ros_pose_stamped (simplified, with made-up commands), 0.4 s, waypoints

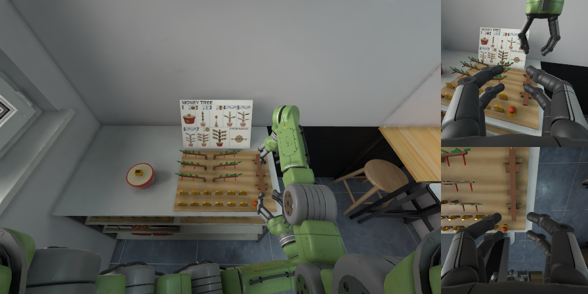R 574 -229 241, 0 0 -100, 0 -100 0, 42, tips 18 -29 147, 18 29 146, -18 29 146, -18 -29 146. L 393 -191 239, 96 20 -17, 21 -98 0, 37, tips 18 26 147, 18 -26 147, -18 -26 147, -18 26 147. Base. Head 0 52. Camera 108 -4 927, 61 0 -79, 0 -100 0
right_pose: {position: {x: 0.5738, y: -0.2292, z: 0.2412}, orientation: {x: 1.000, y: -0.002, z: -0.001, w: 0.000}}
right_gripper: {position: 0.0423}
right_thumb: {thumb_x: 0.0184, thumb_y: -0.0292, thumb_z: 0.1468}
right_index: {index_x: 0.0184, index_y: 0.0291, index_z: 0.1463}
right_middle: {middle_x: -0.0184, middle_y: 0.0291, middle_z: 0.1463}
right_ring: {ring_x: -0.0184, ring_y: -0.0291, ring_z: 0.1463}
left_pose: {position: {x: 0.3928, y: -0.1911, z: 0.2392}, orientation: {x: -0.762, y: -0.079, z: -0.640, w: 0.067}}
left_gripper: {position: 0.0365}
left_thumb: {thumb_x: 0.0184, thumb_y: 0.0264, thumb_z: 0.1467}
left_index: {index_x: 0.0184, index_y: -0.0261, index_z: 0.1466}
left_middle: {middle_x: -0.0184, middle_y: -0.0261, middle_z: 0.1466}
left_ring: {ring_x: -0.0184, ring_y: 0.0261, ring_z: 0.1466}
base: {forward: 0.0000, left: 0.0000, turn_left: 0.000}
head: {pan: 0.000, tilt: 0.909}

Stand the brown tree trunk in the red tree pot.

right_pose: {position: {x: 0.5735, y: -0.2288, z: 0.1400}, orientation: {x: 1.000, y: -0.002, z: -0.001, w: 0.001}}
right_thumb: {thumb_x: 0.0184, thumb_y: -0.0293, thumb_z: 0.1468}
right_index: {index_x: 0.0184, index_y: 0.0297, index_z: 0.1467}
right_middle: {middle_x: -0.0184, middle_y: 0.0297, middle_z: 0.1467}
right_ring: {ring_x: -0.0184, ring_y: -0.0297, ring_z: 0.1467}
left_pose: {position: {x: 0.3925, y: -0.1901, z: 0.1376}, orientation: {x: -0.762, y: -0.079, z: -0.640, w: 0.066}}
left_gripper: {position: 0.0367}
left_index: {index_x: 0.0184, index_y: -0.0264, index_z: 0.1467}
left_middle: {middle_x: -0.0184, middle_y: -0.0264, middle_z: 0.1467}
left_ring: {ring_x: -0.0184, ring_y: 0.0264, ring_z: 0.1467}
base: {forward: 0.0000, left: 0.0003, turn_left: 0.000}
